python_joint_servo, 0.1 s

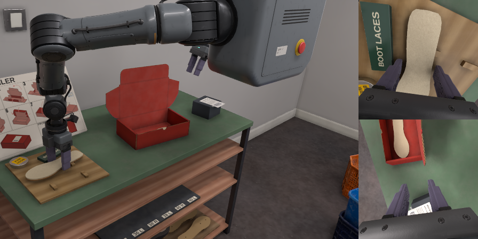R joints 90 58 -101 102 -63 13 -131, 488 -251 241, 3 38 -93, 100 -7 0, 40. L joints 76 57 -119 83 -49 -3 -140, 435 433 30, 0 0 -100, -98 -22 0, 65. Torso joints 460. Base. Camera -555 872 707, 63 -65 -42, -68 -73 9
right.servo_j([1.565, 1.011, -1.756, 1.773, -1.095, 0.219, -2.283])
right.gripper.move(0.040)
left.servo_j([1.335, 0.994, -2.085, 1.456, -0.850, -0.050, -2.441])
left.gripper.move(0.065)
torso.move(0.460)
base.move(0.000, 0.000, 0.000)

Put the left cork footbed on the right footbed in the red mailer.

left.servo_j([1.330, 0.992, -2.086, 1.453, -0.844, -0.052, -2.442])
